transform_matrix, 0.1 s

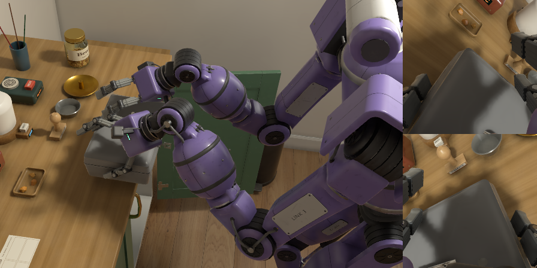R 643 -122 494, 76 2 -64, -44 -71 -54, 120. L 643 64 501, 76 -2 -65, 51 -60 62, 109. Camera 353 826 1377, 4 -70 -71, -99 -12 7
right matrix: 0.472 -0.439 0.764 0.643 -0.699 -0.715 0.021 -0.122 0.537 -0.544 -0.644 0.494; gripper: 0.120
left matrix: 0.396 0.510 0.763 0.643 0.801 -0.598 -0.016 0.064 0.448 0.618 -0.646 0.501; gripper: 0.109

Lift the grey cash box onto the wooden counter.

right matrix: 0.451 -0.454 0.768 0.677 -0.730 -0.683 0.025 -0.076 0.513 -0.572 -0.639 0.494; gripper: 0.116
left matrix: 0.378 0.522 0.765 0.676 0.825 -0.565 -0.022 0.085 0.421 0.639 -0.644 0.500; gripper: 0.107
